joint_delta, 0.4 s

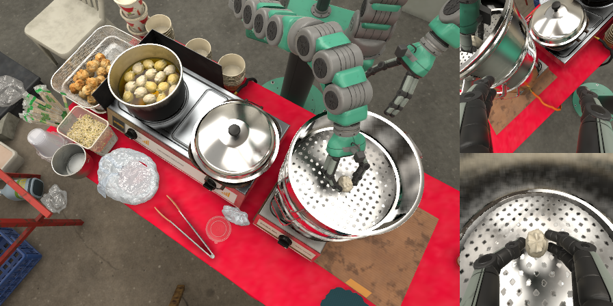R joints 17 22 -29 -6 12 27 105, 766 254 367, 55 39 -74, 57 -82 0, 29, tips 0 -24 146, 12 21 147, -12 23 147. L joints 14 -3 15 27 -3 19 16, 497 258 413, 48 -34 -81, -80 -54 -24, 126, tips 0 75 145, 12 -74 147, -12 -74 147. Camera 1058 78 1135, -31 -17 -94, -40 92 -4

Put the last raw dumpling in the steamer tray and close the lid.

R500474507530572475483485t500503499i500498499m500496499
